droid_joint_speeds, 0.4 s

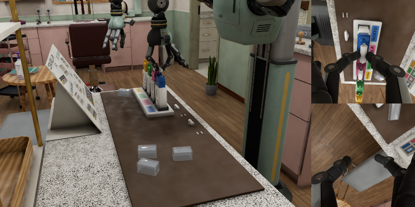R joints 124 41 -127 95 -74 24 85, 564 -298 980, 1 0 -100, 59 81 1, 45, tips 0 -32 145, 23 99 132, 0 30 147, -23 103 129. L joints 120 25 -115 115 -68 21 -4, 464 102 960, -1 0 -100, 100 -2 -1, 8, tips 0 14 145, 23 -91 138, 0 -12 146, -23 -91 138. Torso joints 685. Base. Camera 757 1137 1231, -24 -90 -37, -96 26 -3

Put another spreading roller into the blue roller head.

[0.00, 0.00, 0.00, 0.00, 0.00, 0.00, 0.00, 0.64, 0.000, 0.000, 0.000, 0.000, 0.000, 0.000, 0.000, 0.000, 0.000, 0.000, 0.000, 0.000, 0.00, 0.01, -0.01, 0.00, 0.00, 0.00, -0.01, 1.00, 0.000, 0.000, 0.000, 0.000, 0.000, 0.000, 0.000, 0.000, 0.000, 0.000, 0.000, 0.000, 0.000, 0.000, 0.000, 0.000]
